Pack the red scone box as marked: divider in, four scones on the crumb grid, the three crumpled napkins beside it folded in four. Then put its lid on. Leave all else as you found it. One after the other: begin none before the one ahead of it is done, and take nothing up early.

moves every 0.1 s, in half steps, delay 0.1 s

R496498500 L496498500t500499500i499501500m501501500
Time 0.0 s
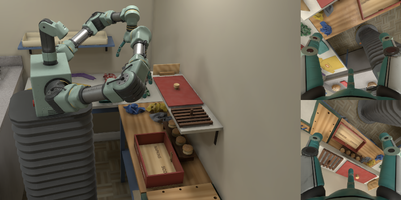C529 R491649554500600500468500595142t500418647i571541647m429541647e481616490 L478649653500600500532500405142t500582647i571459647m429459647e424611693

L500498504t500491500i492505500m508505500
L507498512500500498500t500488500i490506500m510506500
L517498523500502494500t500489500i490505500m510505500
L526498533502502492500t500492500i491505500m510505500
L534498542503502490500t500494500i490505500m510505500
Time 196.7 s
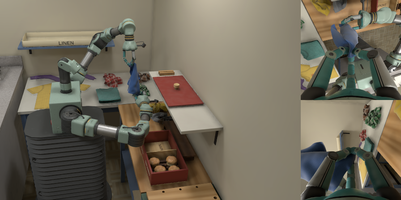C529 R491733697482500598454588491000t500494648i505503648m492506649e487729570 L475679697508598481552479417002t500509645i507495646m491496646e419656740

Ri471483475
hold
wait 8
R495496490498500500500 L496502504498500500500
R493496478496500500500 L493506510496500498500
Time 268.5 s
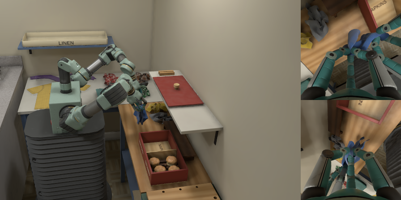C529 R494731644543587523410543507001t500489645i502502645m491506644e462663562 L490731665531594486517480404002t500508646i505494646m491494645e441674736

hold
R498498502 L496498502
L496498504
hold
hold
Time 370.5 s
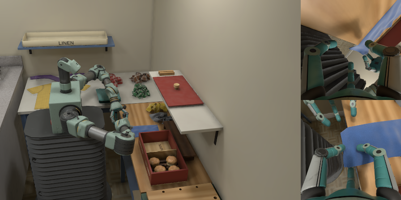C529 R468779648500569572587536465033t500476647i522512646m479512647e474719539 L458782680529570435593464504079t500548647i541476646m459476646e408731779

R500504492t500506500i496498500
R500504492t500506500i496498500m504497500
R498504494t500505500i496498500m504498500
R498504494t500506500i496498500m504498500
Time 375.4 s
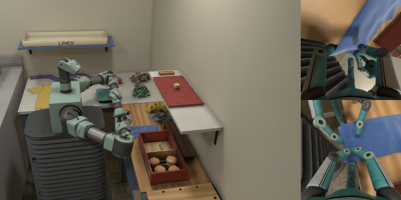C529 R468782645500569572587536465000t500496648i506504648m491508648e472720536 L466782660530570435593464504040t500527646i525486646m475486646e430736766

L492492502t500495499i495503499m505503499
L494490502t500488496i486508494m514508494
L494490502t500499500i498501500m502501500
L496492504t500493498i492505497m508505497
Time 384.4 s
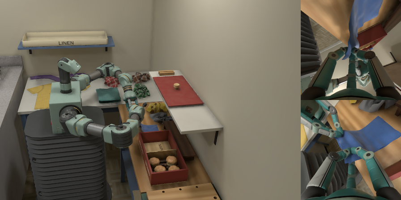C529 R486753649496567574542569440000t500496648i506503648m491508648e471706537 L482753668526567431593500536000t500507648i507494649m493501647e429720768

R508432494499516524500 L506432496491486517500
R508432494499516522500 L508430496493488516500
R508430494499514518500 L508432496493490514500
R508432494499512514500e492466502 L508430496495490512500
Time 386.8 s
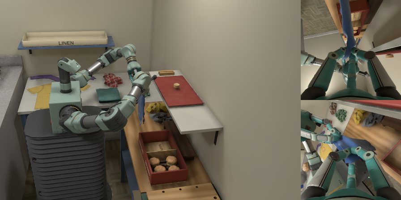C529 R493698642499565576512575435000t500496648i506503648m492509648e463683538 L489698662530566431583518553000t500507648i507494649m493501647e435689755

hold
L496498502
hold
hold
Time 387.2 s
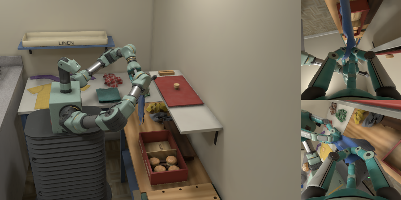C529 R493699642499565576512575435000t500496648i506503648m492508648e463683538 L489698662530566431583518553000t500507648i507494649m493501647e435689755

L496498502
B500498500
B500488500
B500473500
B500459500
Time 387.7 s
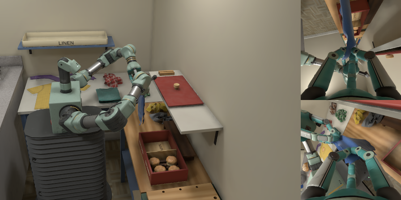C529 R494698641499565576512575435000t500496648i506503648m492508648e463683536 L489698662530565430583518553000t500507648i507494649m493501647e435689754

B500454500
B500460500
B500475500
hold
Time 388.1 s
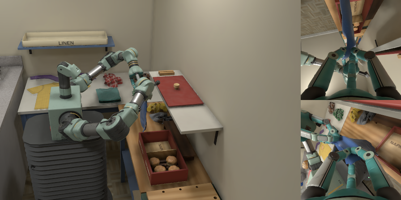C529 R498699620499564577512576436000t500496648i506503648m492509648e467683518 L494698640530566431583517553000t500507648i507494649m493501647e439689735

R491494525496500498500
hold
hold
hold
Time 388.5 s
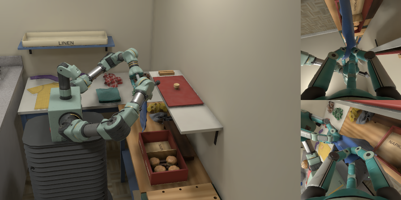C529 R497698624499566575513575435000t500496648i506503648m492509648e468682519 L493698644530565430583518553000t500507648i507494649m493501647e439689736

hold
R498498496
hold
hold
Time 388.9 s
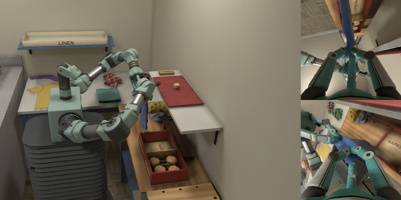C529 R498699621499565576512575435000t500496648i506503648m492509648e467683518 L493698642530566431583518553000t500507648i507494649m493501647e439689735

L496498502
hold
L498498498
hold
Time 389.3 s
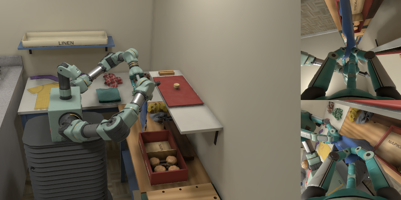C529 R498699622499565576512575435000t500496648i506503648m492509648e467683518 L493698642530566431583518553000t500507648i507494649m493501647e439689735

hold
hold
hold
hold
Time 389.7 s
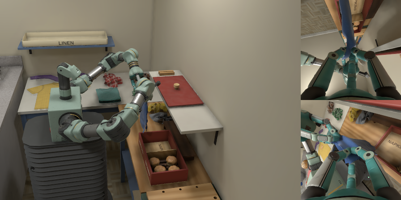C529 R498699622499565576512575435000t500496648i506503648m492509648e467683518 L493698642530566431583518553000t500507648i507494649m493501647e439689735

hold
hold
hold
hold
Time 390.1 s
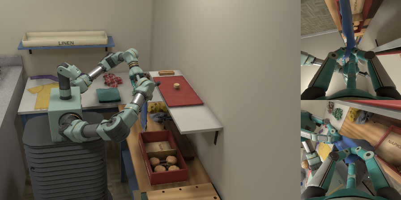C529 R498698622499565576512575435000t500496648i506503648m492509648e467683518 L493698642530566431583518553000t500507648i507494649m493501647e439689735

hold
hold
R500498494500500496500 L500496494500500498500
R501496486502502494500 L501496488500500496500
R505496474501502488500 L505496476502500494500
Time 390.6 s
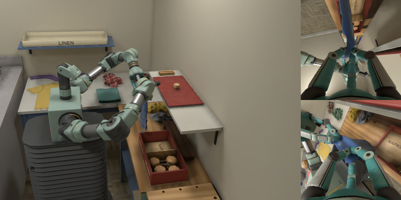C529 R498699622500566576512575435000t500496648i506503648m492509648e467683518 L493698642530566431583518553000t500507648i507494649m493501647e439689735

R506496466503504484500 L506496466502498492500
R508496457501504480500 L510496457503498490500
R509496451503504478500 L511498453503498490500
R509498449501502476500 L511498451503498488500
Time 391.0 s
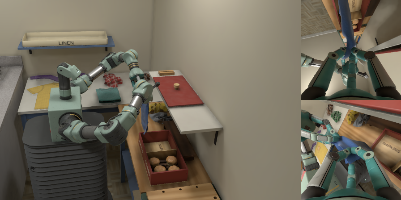C529 R499698617507564576518575436000t500496648i506503648m492509648e464685513 L495698637533565431583514553000t500507648i507494649m493501647e442687732

R509498449501502476500 L511498451501498488500
R509500449499502476500 L509498451501498488500
R509500451499502476500 L509500453503498490500
R509504451497502476500 L509504453503498490500
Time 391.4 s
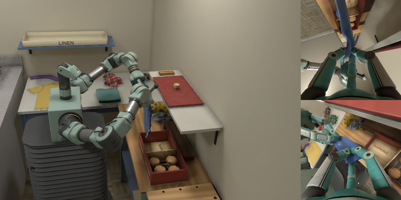C529 R502698608516562577527572436000t500496648i506503648m492509648e459688506 L497698628538564433584507554000t500507648i507494649m493501647e445685726

R507508454497502476500 L509508453503500490500
R506516458497502478500 L508518458501500490500
R504526466499500478500 L506526466503500490500
R503536476499500484500 L503538478504500492500
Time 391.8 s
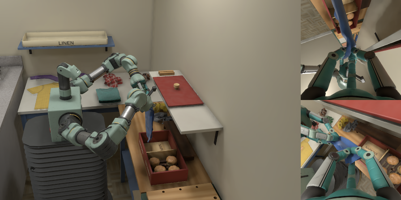C529 R504700599526560576536566435000t500496648i506503648m492508648e455692500 L500700619542563434584501554000t500507648i507494649m493501647e449684720

R499544486499500488500e485528479 L499544490502500492500
R498548494e489522485 L498548498
R498550498500500496500 L496550502
R498550500500502496500 L496550502
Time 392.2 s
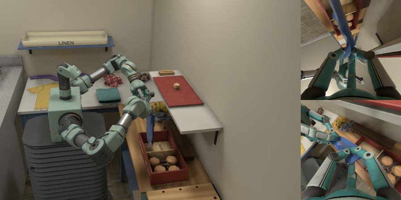C529 R504708596531558575542563434000t500496648i506503648m492508648e451698495 L500708616545561435584497554000t500507648i507494649m493501647e451688719

R498550500 L498550502
R496546500 L498546502
R496540500 L496540504
R498530500500500498500 L496530504
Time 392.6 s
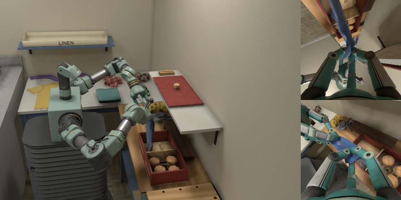C529 R505716596532558575542562434000t500496648i506503648m492508648e450702494 L501716616545561435584497554000t500507648i507494649m493501647e452691720

R498522500 L496522504
L496512502
hold
hold
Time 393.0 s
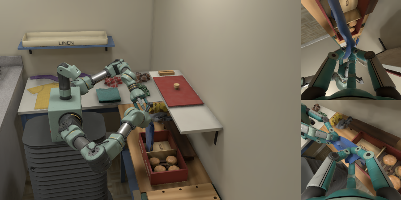C529 R505721596533557575543562434000t500496648i507503648m492508648e450704493 L500721616545561435584497554000t500507648i507494649m493501647e453694721

hold
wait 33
R498502502 L500500504
R502506504502502498500 L502506504502500498500
R506514504502502496500 L508512506502498498500
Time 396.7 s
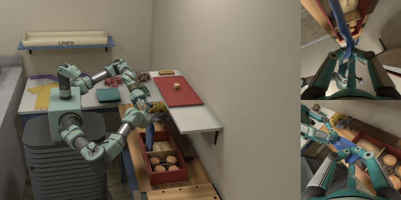C529 R505722596533557575543562434000t500496648i506503648m492508648e450704493 L501722616545561435584497554000t500507648i507494649m493501647e453694721

R512516503502504494500 L512516505502498496500
R518518505502504492500 L518516507e504510500
R524516507502504492500 L525516509500498496500
R529516508502502492500 L529516510500498496500
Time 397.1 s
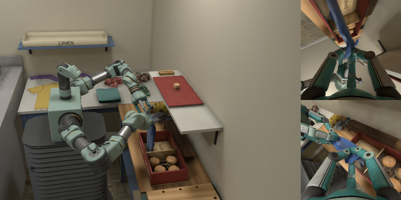C529 R508725597536555575544561434000t500496648i506503648m492508648e451706493 L504725617547561436583495555000t500507648i507494649m493501647e454696721

R531516508502502492500 L529518510500498496500
R529518508500500492500 L529518510502498496500
R529518508500500492500 L527520511502498496500
R526520507500500492500 L527520509502498496500
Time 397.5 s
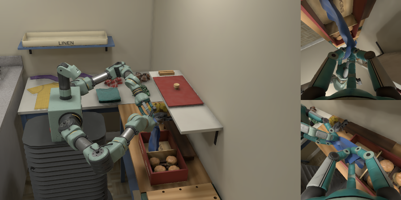C529 R513728598539553576546560435000t500496648i507503648m492508648e452707494 L509728618548560436583493556000t500507648i507494649m493501647e455699721

R526522507500500494500 L525522509500498496500
R526522507 L525522509502498496500
R526522507498500496500e519498515 L525522509502498496500
R524522507 L525522509504498496500
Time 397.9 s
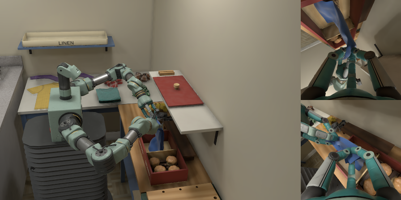C529 R518733599540552576548558435000t500496648i507503648m492508648e455708496 L514732619550559437582491556000t500507648i506494649m493501647e456702720

R522522507496500498500 L523522509506500494500
R520520507 L518522507506500494500
R516520505496498500500 L516520507506500496500
R514514503 L512516505506500498500
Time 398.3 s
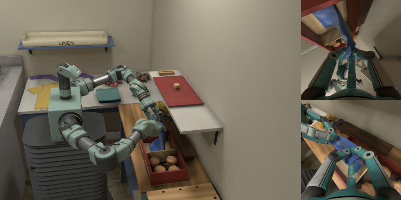C529 R523737600540553575549557434000t500496648i507503648m492508648e458708498 L519737620552560439582486556000t500507648i506494649m493501647e457705719

R508510502 L508510506
R504504502
L500500504
hold
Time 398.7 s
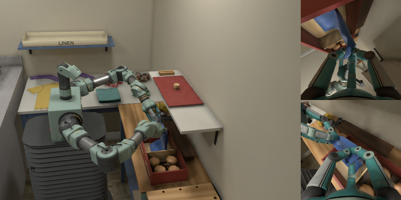C529 R524739600539553575549556434000t500496648i507503648m492508648e459708499 L520739620552560440582485556000t500507648i506494649m493501647e458705719

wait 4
R500500502498500502500 L500500504502500498500
R504504502 L504504504
R508508504496500502500 L508510506504498496500
R512514503496502502500 L512516505506498498500
